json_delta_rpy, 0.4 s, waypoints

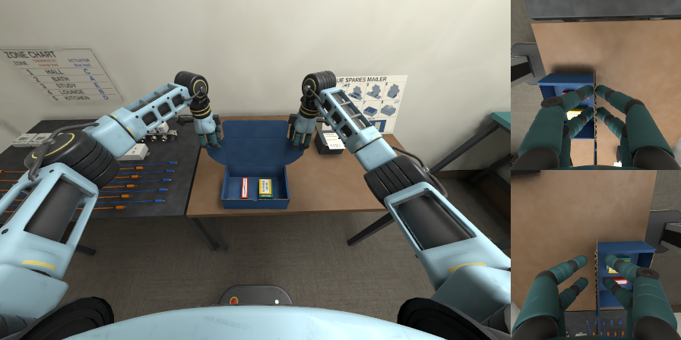R 602 -152 1030, 2 9 -100, -100 3 -1, 23, tips 19 -19 131, 19 20 131, -19 18 131, -19 -20 131. L 601 157 1027, 1 -9 -100, 100 1 1, 1, tips 19 7 131, 19 -10 131, -19 -9 132, -19 8 131. Base. Head 0 52. Camera 131 0 1472, 62 0 -79, 0 -100 0

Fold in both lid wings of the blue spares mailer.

{"right": {"position": {"x": -2.3, "y": 1.1, "z": 0.2}, "rotation": {"roll": 0.0, "pitch": 0.1, "yaw": -4.0}, "grip": 0.07, "thumb": {"thumb_x": 0.0, "thumb_y": 8.3, "thumb_z": 0.1}, "index": {"index_x": 0.0, "index_y": -7.9, "index_z": 0.0}, "middle": {"middle_x": 0.0, "middle_y": -9.4, "middle_z": 0.0}, "ring": {"ring_x": 0.0, "ring_y": 7.9, "ring_z": 0.0}}, "left": {"position": {"x": -2.2, "y": -0.9, "z": -0.5}, "rotation": {"roll": 0.0, "pitch": 0.1, "yaw": 4.0}, "grip": 0.00, "thumb": {"thumb_x": 0.0, "thumb_y": -7.0, "thumb_z": -3.6}, "index": {"index_x": 0.0, "index_y": 8.8, "index_z": -3.6}, "middle": {"middle_x": 0.0, "middle_y": 11.6, "middle_z": -4.8}, "ring": {"ring_x": 0.0, "ring_y": -10.5, "ring_z": -4.6}}}
